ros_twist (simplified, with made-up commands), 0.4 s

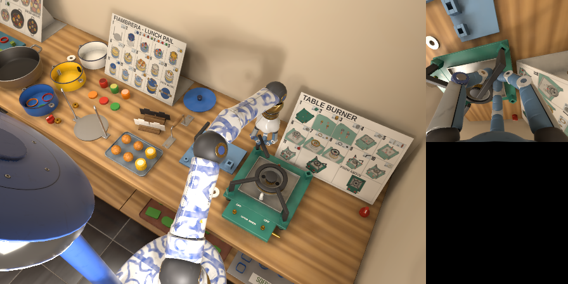R 653 48 1015, -6 0 -100, 73 -68 -4, 6, tips 0 -17 146, 4 5 145, -7 6 143. Base. Camera -102 -197 2079, 49 31 -81, 54 -84 1

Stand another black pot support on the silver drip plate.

twist: {linear: {x: 0.007, y: 0.003, z: -0.058}, angular: {x: -0.03, y: -0.02, z: -0.06}}
gripper: {position: 0.009}
thumb: {thumb_x: 0.000, thumb_y: 0.000, thumb_z: 0.000}
index: {index_x: 0.000, index_y: 0.000, index_z: 0.000}
middle: {middle_x: 0.000, middle_y: 0.000, middle_z: 0.000}
cmd_vel: {linear: {x: 0.000, y: 0.000}, angular: {z: 0.000}}
